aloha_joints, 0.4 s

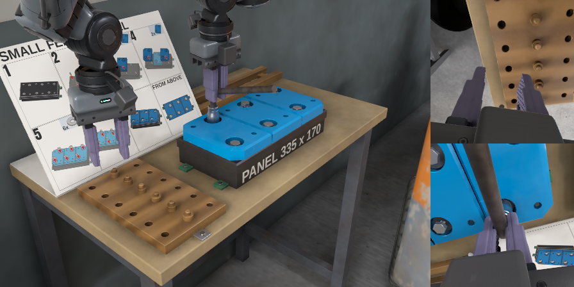R joints -2 10 -60 93 -8 -83 -104, 215 35 129, 3 -1 -100, 12 99 -1, 13. L joints -20 48 -25 105 -48 -50 66, 205 316 112, 0 0 -100, -34 -94 0, 40. Torso joints 726. Base. Camera -400 700 511, 60 -64 -48, -74 -68 -1
[-0.357, 0.830, -0.440, 1.830, -0.838, -0.877, 1.159, 0.42, -0.039, 0.168, -1.054, 1.622, -0.142, -1.454, -1.819, 0.14, 0.726, 0.000, 0.000, 0.000]

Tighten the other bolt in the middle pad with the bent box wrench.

[-0.356, 0.829, -0.440, 1.830, -0.838, -0.876, 1.158, 0.42, -0.079, 0.125, -1.007, 1.610, 0.025, -1.466, -1.594, 0.00, 0.727, 0.000, 0.000, 0.000]
